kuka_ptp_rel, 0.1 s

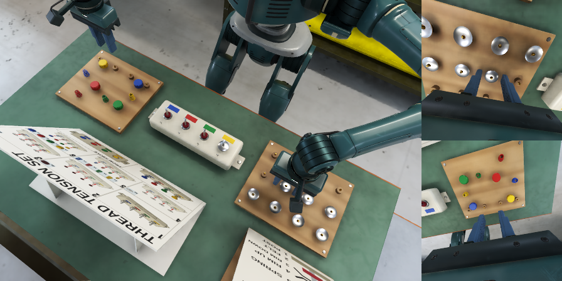R joints 122 63 -113 113 -75 90 -133, 404 -292 149, 0 0 -100, 1 -100 0, 30. L joints 102 58 -113 103 -86 77 -136, 450 298 28, -1 0 -100, 1 -100 0, 42. Torso joints 360. Base. Camera 734 225 706, -38 -21 -90, -53 85 3

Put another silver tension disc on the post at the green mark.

L: PTP_REL {A1 0.03, A2 -0.02, A3 0.02, A4 -0.02, A5 0.03, A6 0.06, A7 0.00}
L: GRIP(21.5)
